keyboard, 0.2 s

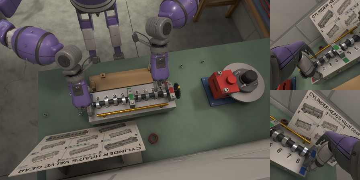R -171 716 218, 0 100 0, 19 0 -98, 56, tips 14 -2 125, 15 95 125, 6 43 74, -10 40 65. L 96 676 307, 1 100 0, -16 0 99, 48, tips 15 -3 124, 15 -89 125, 6 -43 75, -10 -40 66. Base. Camera 868, 2 93 36, 100 -3 0

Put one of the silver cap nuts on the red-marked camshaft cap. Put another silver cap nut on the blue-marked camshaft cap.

R> a11 r10 w7 x13 thumb 0 8 0 index 0 -9 0 L> d23 f11 w22 e4 x15 thumb 0 -6 0 index 0 7 0
